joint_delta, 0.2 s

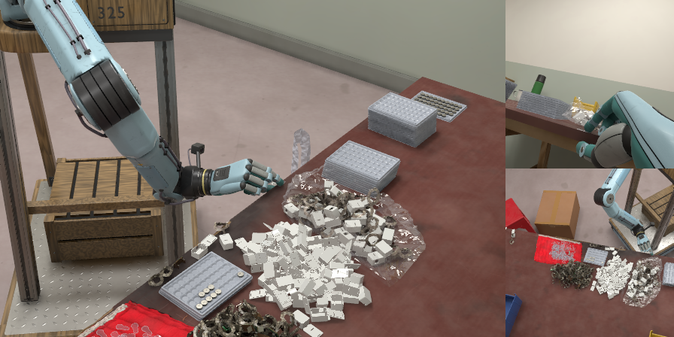R joints -22 99 25 107 -54 -95 -18, 468 441 -4, 8 90 -43, 38 37 85, 7, tips 15 32 125, 15 63 126, 6 43 75, -10 40 66, -21 39 59. Torso joints 648. Camera 1724 239 901, -82 10 -56, 11 99 1

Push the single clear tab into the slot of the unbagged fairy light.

R500501499503498497497499t500499500i500498500m500500500r500500500l501500500
